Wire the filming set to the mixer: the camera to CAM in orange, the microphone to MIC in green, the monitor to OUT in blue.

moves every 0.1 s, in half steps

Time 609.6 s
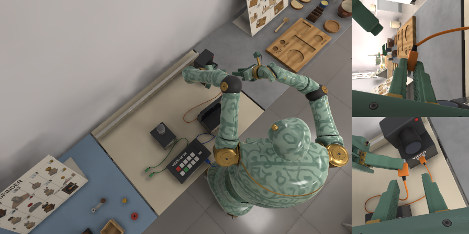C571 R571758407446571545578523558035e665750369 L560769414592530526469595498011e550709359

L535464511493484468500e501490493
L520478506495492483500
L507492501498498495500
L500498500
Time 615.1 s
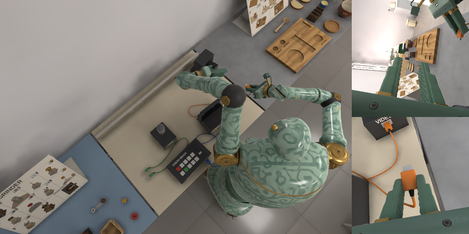C571 R594787398453572551578507563020e691765365 L552738394593521531480598494026e546687336

hold
R502500499 L502498499
hold
L502498499
R502500499 L502498499
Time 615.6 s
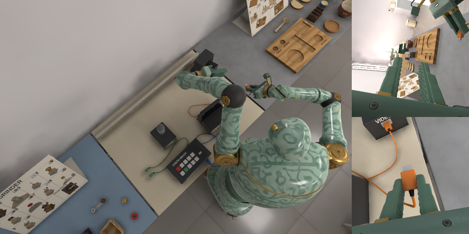C571 R595787398453572551578507563020e691765365 L552738394593521531480598494026e546687336

L502498499
hold
hold
hold
B499501500
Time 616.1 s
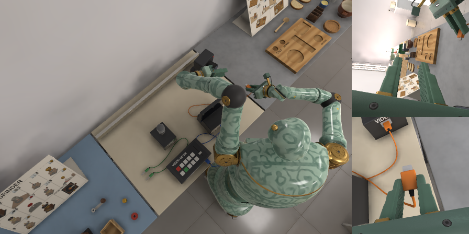C571 R595787398453572551578507563020e691765365 L553738394593521531480598494026e546687336

B495502500
B489505500
B484508499
R498498495502500499500 B478511499
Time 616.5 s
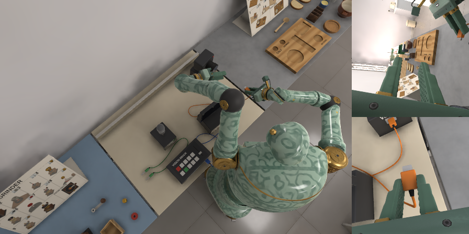C571 R593787394453572551578507563020e689765360 L551738390593521530480598494026e544687332

B473513500
R498498496 B468515500
B463518499
B459520499
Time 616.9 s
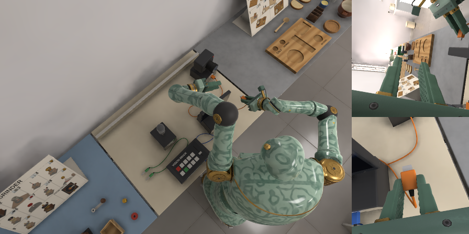C571 R585787378453572551578506562020e682765346 L543738374593521530480598494026e537687318

B455522499
B452524499
B449525499
B446526499
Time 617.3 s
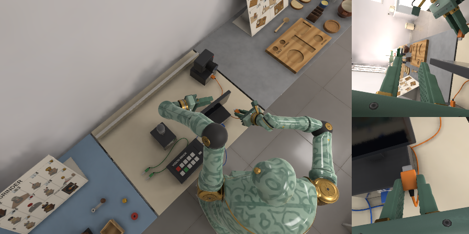C571 R573787356453572551578506562020e671765325 L531738353593521530480598494026e526687298

B444527499
B443528499
B442529499
B442529499
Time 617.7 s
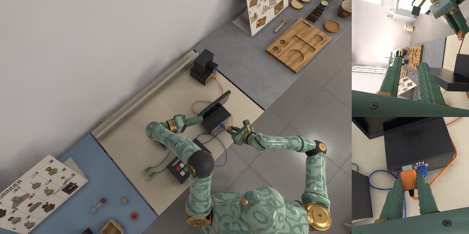C571 R560787331453572552578506562020e658765300 L518738328593521530480598495026e513687273

B443528499
B443527500
B444527500
B447526499
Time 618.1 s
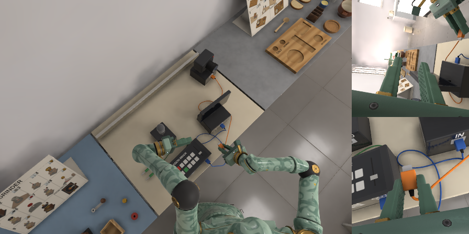C571 R548787307453572552578506562020e645765276 L505738303593521530480598495026e500687249

B450525499
B452524499
B456522499
B460519499
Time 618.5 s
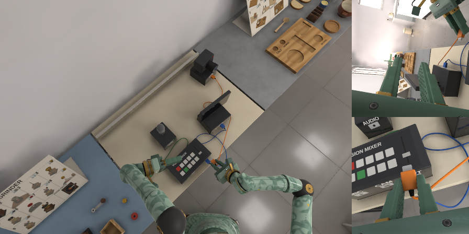C571 R537787287454572552579506562020e634765255 L495738284593521529480598495026e489687228

B464517499
B469515500
B474513500
B479511500
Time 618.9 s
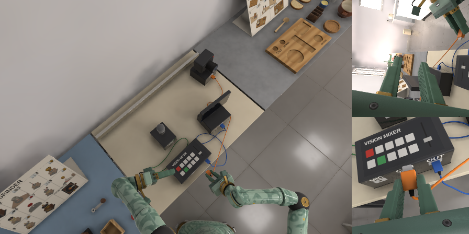C571 R531787275454572552579506562020e626765241 L488738272593521529480598495026e481687215

B484508500
B490504500
B496502500
hold
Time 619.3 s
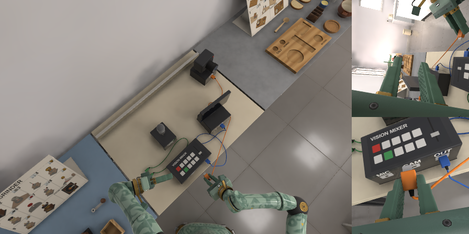C571 R528787271454572552579506562020e624765236 L486738267593521529480598495026e479687210

hold
hold
hold
hold
hold
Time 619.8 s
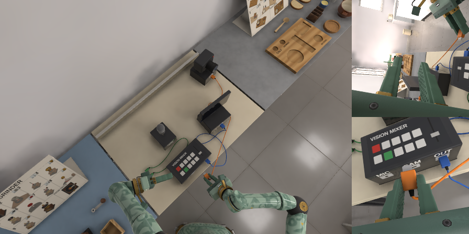C571 R528787271454572552579506562020e624765236 L486738268593521529480598495026e479687210

E498498
E480492
E450481
E415468
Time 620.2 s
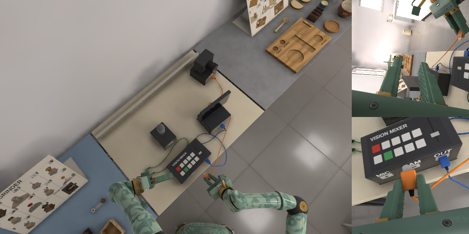C571 R528787271454572552579506562020e624765236 L486738268593521529480598495026e479687210

E389458
E376454
E381456
E402464
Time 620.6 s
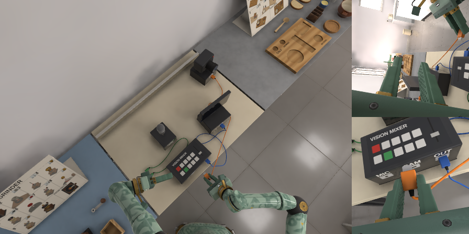C571 R528787271454572552579506562020e624765236 L486738268593521529480598495026e479687210

E437476
hold
hold
hold
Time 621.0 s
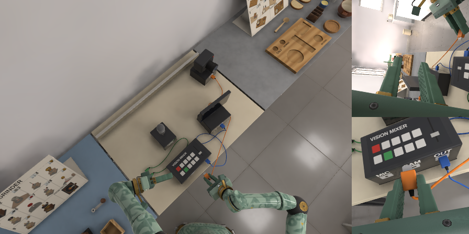C571 R528787271454572552579506562020e624765236 L486738268593521529480598495026e479687210

hold
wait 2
R501538496495496496500
R502576494491492490500
R502590494493490491500
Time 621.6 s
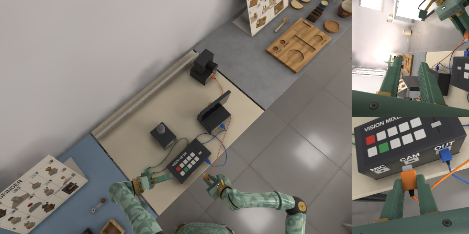C571 R528793270454574549577506563020e624769235 L486738268593521529480598495026e479687210

R499586497497490490500
R485572518503490492500
R470556532505490498500
R477532524504494499500
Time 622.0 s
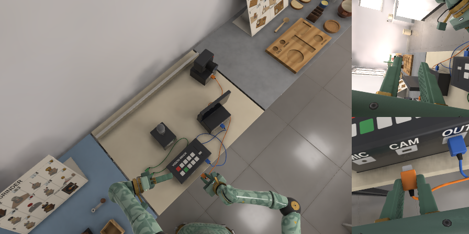C571 R525812274455578544572502569020e620777234 L486738268593521529480598495026e479687210

hold
hold
hold
hold
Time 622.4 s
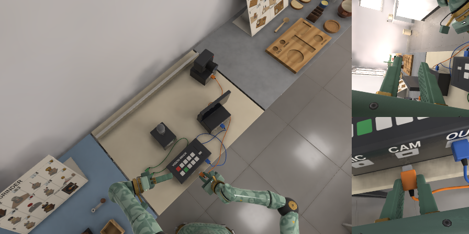C571 R524813275455577545571501570020e619778234 L486738268593521529480598495026e479687210

hold
R498498499
R496496499
hold
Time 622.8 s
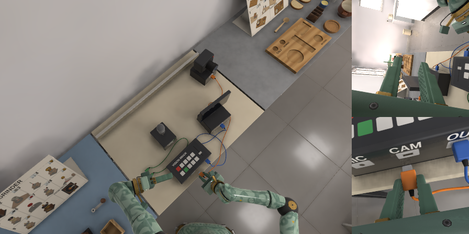C571 R524813275455577545571501570020e619778235 L486738268593521529480598495026e479687210

R500498500
hold
hold
R497500509
R493498519500502500500
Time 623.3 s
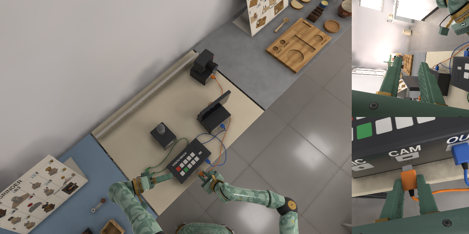C571 R523813277455577545572501570020e618778235 L486738268593521529480598495026e479687210

R492498516
R492498512501500498500
R491498507
R494500506
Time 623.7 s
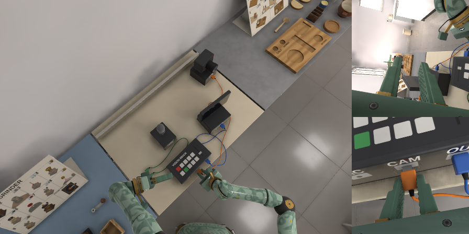C571 R522813279456578545572500569020e615777236 L486738268593521529480598495026e479687210

R494498506
R494498506
hold
R496498505
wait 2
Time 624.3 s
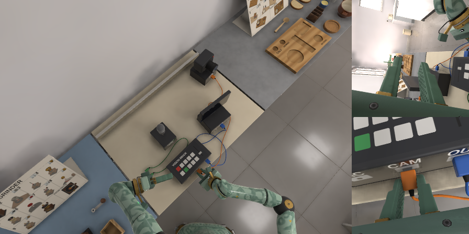C571 R521813280456578545572501570020e615777236 L486738268593521529480598495026e479687210

R493498508
R490498511
R487498512
R487498512
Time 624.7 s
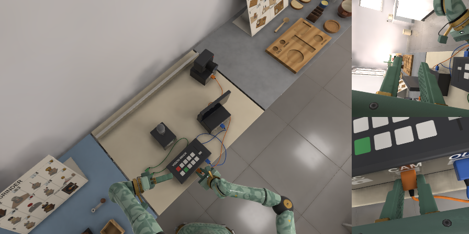C571 R520813281456578545572501569020e613777236 L486738267593521529480598495026e479687210

R490498511
hold
R495498507
R499498502
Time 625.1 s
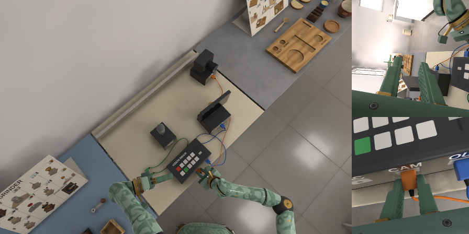C571 R520813281456578545572501569020e613777236 L486738268593521529480598495026e479687210

R500498500
R501498498
R501498498
hold
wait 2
